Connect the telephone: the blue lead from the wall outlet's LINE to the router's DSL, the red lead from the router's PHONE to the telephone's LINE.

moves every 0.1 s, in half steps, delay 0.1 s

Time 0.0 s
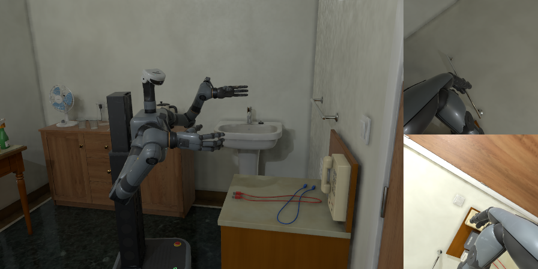C515 R505574540573491567568520429096t517487622i529606624m506607625r482607621e409644559 L549553698560490421420496440096t517513622i529394624m506393625r482393621e469615781

hold
B505500503
B516500512
B531501524
B544501535
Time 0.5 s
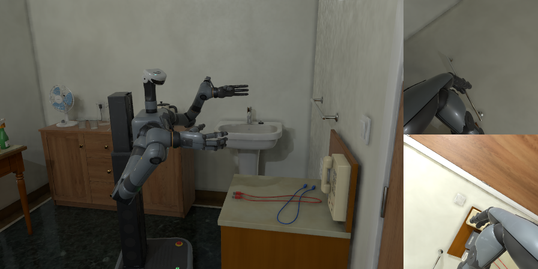C515 R514574543571491570570520431096t517487622i529606624m506607625r482607621e419644559 L553552702563490423422496437096t517513622i529394624m506393625r482393621e472615783

R515502506 L513506504 B553502541
B557502543
L498500502 B556502543
B549502537
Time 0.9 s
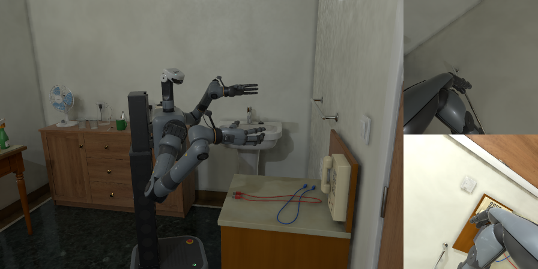C515 R554574559562492578578520441096t517487622i529606624m506607625r482607621e456644562 L572553722572491431431496428096t517513622i529394624m506393625r482393621e480615791

B538501529
R493498497 B524501516
R489498494
R489498494 L491494495
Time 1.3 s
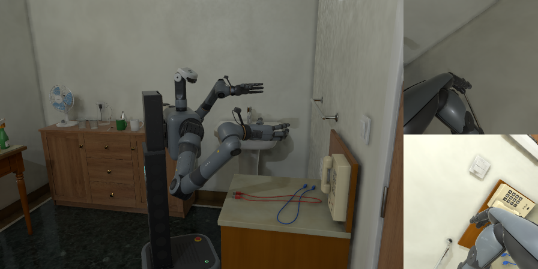C515 R572574568557492582581520445096t517487622i529606624m506607625r482607621e473644566 L580553732576491435435496424096t517513622i529394623m506393625r482393621e484615795

hold
hold
hold
hold
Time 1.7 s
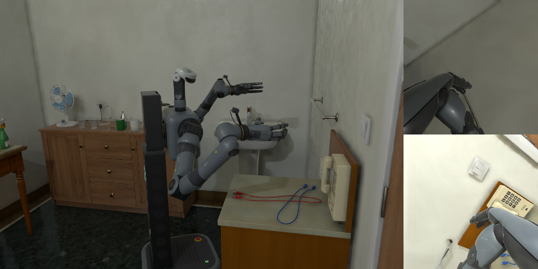C515 R570574568557492582581520445096t517487622i529606624m506607625r482607621e472644566 L579553732576491435435496424096t517513622i529394623m506393625r482393621e484615795

hold
hold
hold
hold
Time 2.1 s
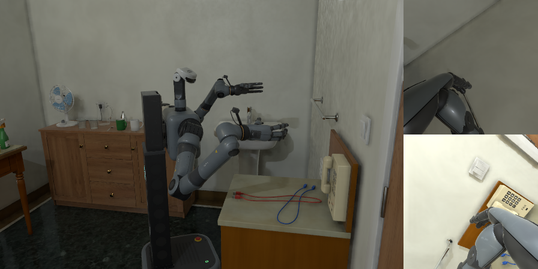C515 R570574568557491582581520445096t517487622i529606624m506607625r482607621e472644566 L579553732576490435435496424096t517513622i529394623m506393625r482393621e484615795

hold
Rm500491501r500497501
Rm500466493r502477499
Rm500445472r505443481
Ri500499500m500450457r504440456
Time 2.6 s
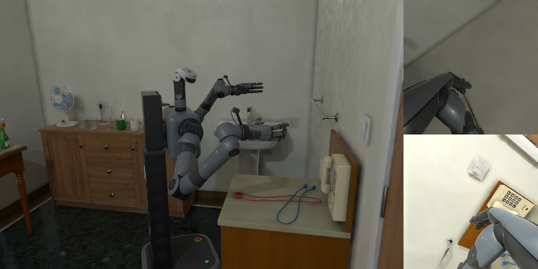C515 R570574568557491582581520445091t517487622i529606624m506583622r483591622e473644566 L579553732576490435435496424096t517513622i529394623m506393625r482393621e484615795

Rm500473462r502461451
hold
Rm500497492
Rm500499495r500500494
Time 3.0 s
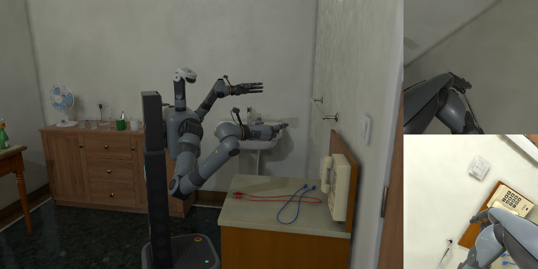C515 R570574568557491582581520445071t517487622i529605624m506544579r487540572e473644566 L579553732576490435435496424096t517513622i529394623m506393625r482393621e484615795

R502500502r500501496
R512506510497498505500
R533520529488496512500
R557540554479494521500
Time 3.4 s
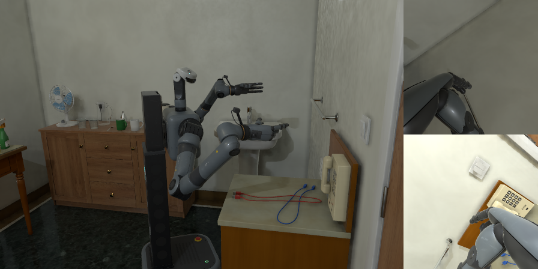C515 R572575569556494582581521446071t517487622i529605624m506544575r487540567e473642564 L579553732576490435435496424096t517513622i529394623m506393625r482393621e484615795

R576566575468492529500
R582594588459492537500
R577620591452492540500e521418452
R561638584448492540500e523410454
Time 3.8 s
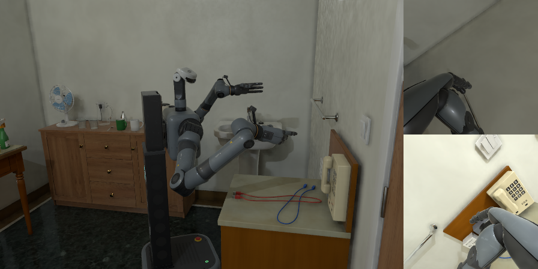C515 R588592586549528583579525444071t517487622i529605624m506544575r487540567e477629555 L579553732576490435435496424096t517513622i529394623m506393625r482393621e484615795

R541648571447492539500e529414463
R522642549451492534500e530424473
R507622529458492527500e526434482
R498592516467494519500
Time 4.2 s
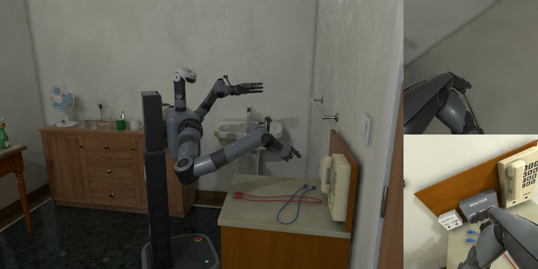C515 R596624599532567567576524440071t517487622i529605624m506544575r487540567e483613549 L579553732576490435435496424096t517513622i529394623m506393625r482393621e484615795

R495552507479498511500
R498520502
R500504500
hold
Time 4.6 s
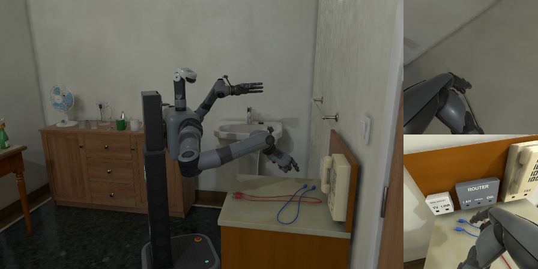C515 R595634600526576559576522439071t517487622i529605624m506544575r487540567e485609548 L579553732576490435435496424096t517513622i529394623m506393625r482393621e484615795

hold
R521518495500504500500t500503501i499492502
R547542487500508500500t500508502i499488502
R570562481500514500500t500512502i499485501
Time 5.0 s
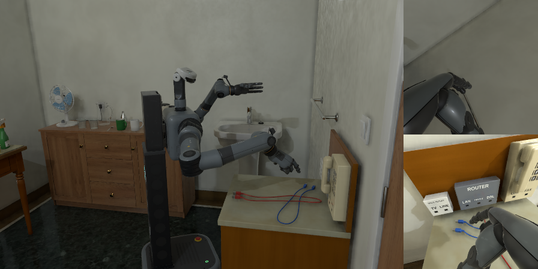C515 R600638599527576558574522437064t517490623i528598625m506544575r487540567e488608548 L579553732576490435435496424096t517513622i529394623m506393625r482393621e484615795

R582572479500518500500t500511501i499489500
R574564480498516500500t500511500i499490500
R558550483498512498500t500509500i499489500
R531528491t500510500i499489500
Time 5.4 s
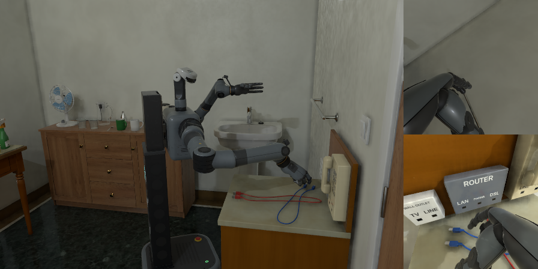C515 R616651595533577555567522429043t517504624i527583625m506544575r487540567e501606550 L579553732576491435435496424096t517513622i529394623m506393625r482393621e484614795

R510510496t500510500i499489500
R500500500500502500500t500509500i499488500
Rt500508500i500494500
Rt500508500i500495500
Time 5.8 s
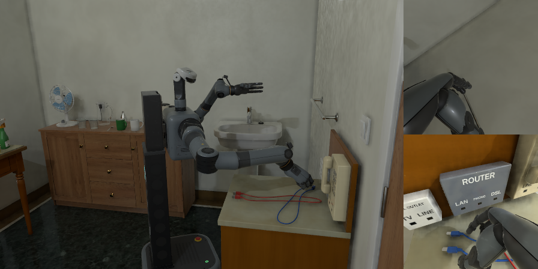C515 R617652595534577555566522428024t517516624i526570625m506544575r487540567e503607550 L579553732576490435435496424096t517513622i529394623m506393625r482393621e484614795

Rt500509500
Rt500502499i500494499
Rt501513497i499485495m500500498r500500498
R503502506t500503500i500500499m500501500r500499500
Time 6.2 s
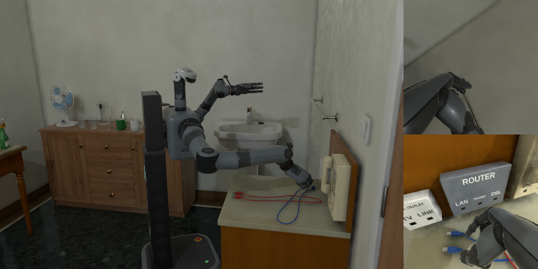C515 R617652595534577554566522428013t517523623i525562624m506544575r487541567e503607550 L579553732576490435435496424096t517513622i529394623m506393625r482393621e484615795

R506508515t500508499i500496499m500500499r500500499
R510514525t499498501i501508502m500500501r500500501
R513518532
R513522530
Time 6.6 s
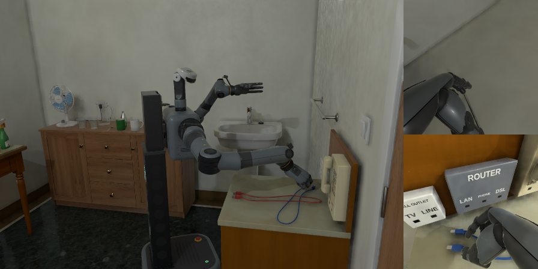C515 R619656601534577555566522428012t517527623i525566624m506544575r487540567e506609551 L579553732576490435435496424096t517513622i529394623m506393625r482393621e484615795

R509524519
R504522510i500501501
R501518504
R500512502
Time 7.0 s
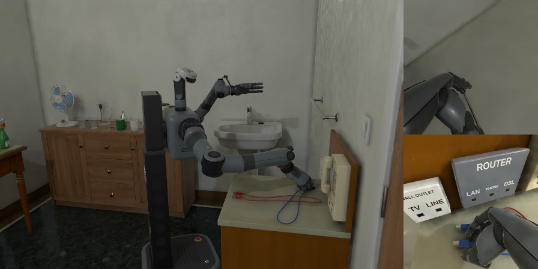C515 R620660602534577555566522428013t517526624i525567625m506544575r487540567e508612553 L579553732576490435435496424096t517513622i529394623m506393625r482393621e484614795

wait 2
Ri500501500
hold
Rt500501500i500499500
R500502500t500505499i499495499m500500499r500500499
R500500500t501511498i499490497m500500497r500500497
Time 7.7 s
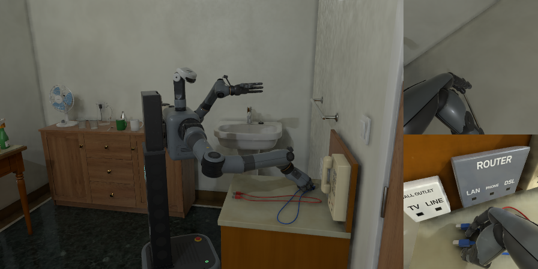C515 R620660602534577554566521428012t517526624i525566625m506544575r487540567e508613553 L579553732576490435435496424096t517513622i529394623m506393625r482393621e484615795

Rt502516496i499484495
R500500500t502516495i499485494m500500497r500500497
Rt501513496i499487496m500500497r500500497
Rt502513496m500500497r500500497
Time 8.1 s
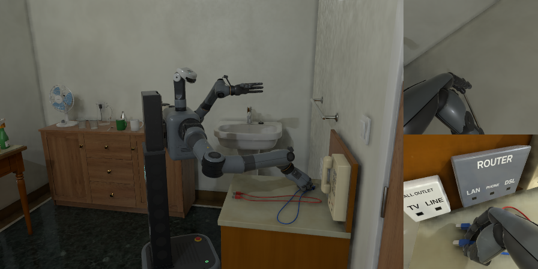C515 R620660603534577554566522428000t517535622i524557623m506544571r487540563e509613553 L579553732576490435435496424096t517513622i529394623m506393625r482393621e484615795

Rt502513496m500500497r500500497
Rt503515495i499486494m500500497r500500497
Rm500500497
R498492500i499485494m500500497r500501498
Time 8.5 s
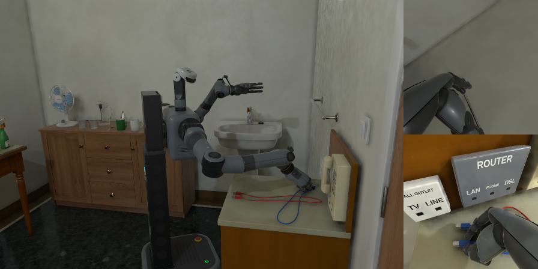C515 R620660603534577555566522428000t516535622i524557623m506544567r487540559e509613553 L579553732576490435435496424096t517513622i529394623m506393625r482393621e484615795

R498482500
R500462500t503516495m500501498r500501498
R502450500
R500462502
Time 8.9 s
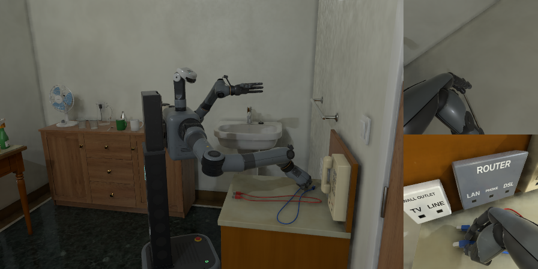C515 R620654602534577554566522428000t515536622i524557624m506545565r487542557e509609552 L579553732576490435435496424096t517513622i529394623m506393625r482393621e484615795

Rm500500499r500501499
R500498500
hold
hold
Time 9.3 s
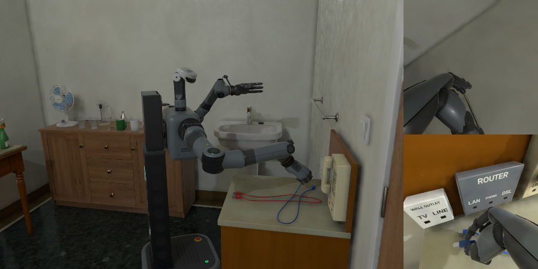C515 R620651603534577554566522428000t515536622i524557624m506545564r486542556e509608552 L579553732576490435435496424096t517513622i529394623m506393625r482393621e484615795

hold
R500494502511508504500
R499490504522516509500
R499484504530522512500
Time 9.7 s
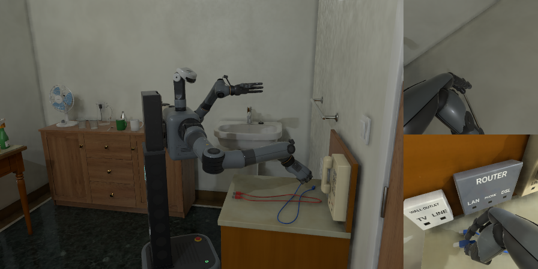C515 R620650603535573558561530427000t515536622i524557624m506545563r486543556e509609552 L579553732576490435435496424096t517513622i529394623m506393625r482393621e484615795

R499482506537526515500
R497482507539528516500t506515495
R497482509539528516500
R497482509539528516500
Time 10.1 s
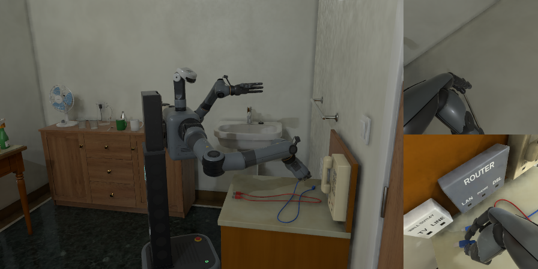C515 R620646605540560570541556428000t516536622i524557624m506545563r486543556e509612553 L579553732576490435435496424096t517513622i529394623m506393625r482393621e484615795

R497482509539528516500
R497482509539528514500
R498484510539528514500e499526506
R498488510539528516500e499530508
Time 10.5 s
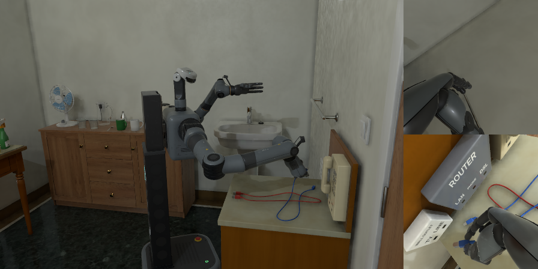C515 R619641607549543575520579442000t516536622i524557624m506545563r486543556e509616554 L579553732576490435435496424096t517513622i529394623m506393625r482393621e484615795

R500490510541528516500
R502494510541528516500
R502498510539528516500
R504502512539528514500
